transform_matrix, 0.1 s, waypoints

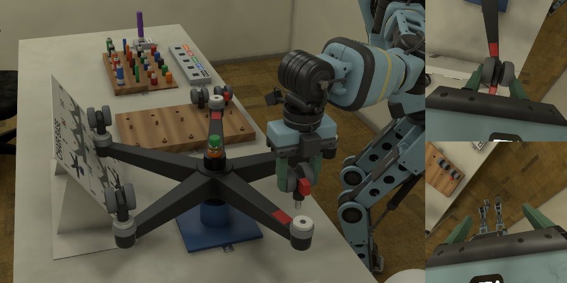R 402 -159 455, 0 0 -100, 0 -100 0, 110. L 222 822 240, -1 0 -100, -85 -52 1, 51. Base. Camera 168 1633 803, 22 -83 -52, -97 -25 0
right matrix: 1.000 0.000 0.001 0.402 0.000 -1.000 0.000 -0.159 0.001 0.000 -1.000 0.455; gripper: 0.110
left matrix: 0.525 -0.851 -0.013 0.222 -0.851 -0.525 -0.001 0.822 -0.006 0.012 -1.000 0.240; gripper: 0.051
base: 0.000 0.000 0.000

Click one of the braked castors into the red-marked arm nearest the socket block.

right matrix: 1.000 0.000 0.000 0.401 0.000 -1.000 0.000 -0.159 0.000 0.000 -1.000 0.456
left matrix: 0.525 -0.851 -0.013 0.212 -0.851 -0.525 -0.001 0.832 -0.006 0.012 -1.000 0.231; gripper: 0.038
base: 0.000 0.000 -0.001
